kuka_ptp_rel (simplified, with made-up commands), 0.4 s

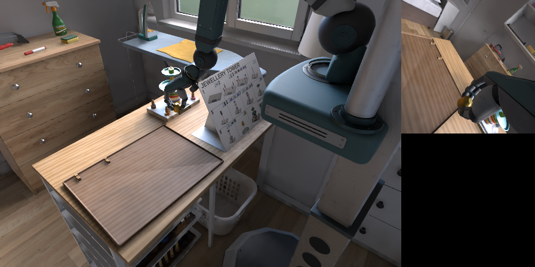R joints -17 45 126 -28 -9, 509 143 1020, 3 -9 -100, 91 40 -1, 19, tips 15 30 124, 23 64 125, 6 64 125. Torso joints 876. Base. Camera -139 668 1534, 56 -56 -61, -71 -71 0

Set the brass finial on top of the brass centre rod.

PTP_REL {A1 7.68, A2 -0.68, A3 -10.21, A4 10.96, A5 0.03}
GRIP(4.2)
